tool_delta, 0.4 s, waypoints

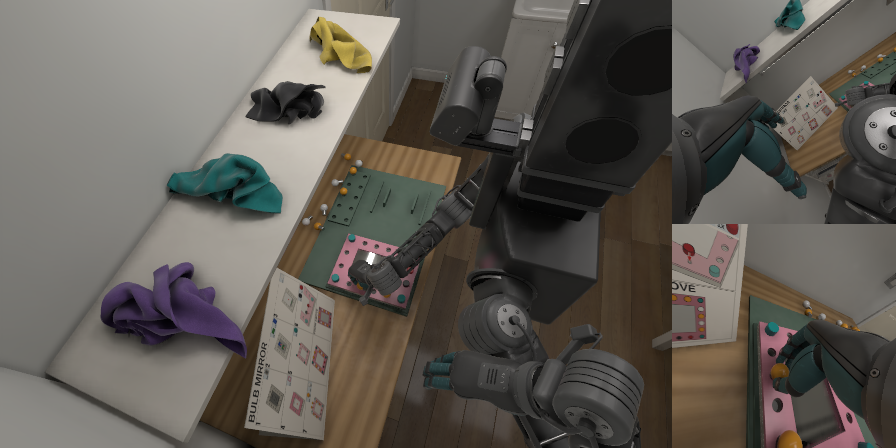R -48 1184 520, 1 100 0, -63 0 78, 20, tips 15 28 124, 24 63 125, 6 63 125, -10 43 55. L 140 675 120, 0 100 0, 93 0 -36, 96, tips 15 12 123, 21 -106 124, 4 -106 125, -13 -107 122. Base. Camera 1250, -9 84 54, 99 11 0

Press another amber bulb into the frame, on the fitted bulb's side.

R500500498500500500505t500497500i500503500m500503500r500500500 L500500500
